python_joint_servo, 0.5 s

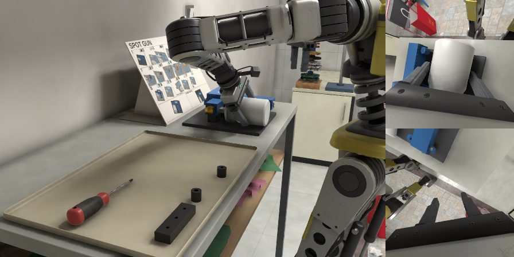R joints 92 65 -88 131 93 -92 4, 329 -229 171, 0 0 -100, 88 -48 0, 54. L joints 78 47 -102 113 103 -45 -114, 346 51 62, -15 -60 -79, -27 79 -55, 93. Torso joints 467. Base. Camera -328 1050 391, 64 -70 -31, -74 -68 1
right.servo_j([1.608, 1.138, -1.539, 2.285, 1.626, -1.607, 0.074])
right.gripper.move(0.054)
left.servo_j([1.358, 0.816, -1.786, 1.969, 1.804, -0.793, -1.982])
left.gripper.move(0.093)
torso.move(0.467)
base.move(0.000, 0.000, 0.000)

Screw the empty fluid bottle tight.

right.servo_j([1.608, 1.137, -1.539, 2.284, 1.626, -1.608, 0.075])
left.servo_j([1.294, 0.864, -1.753, 1.975, 1.843, -0.724, -2.095])
left.gripper.move(0.080)
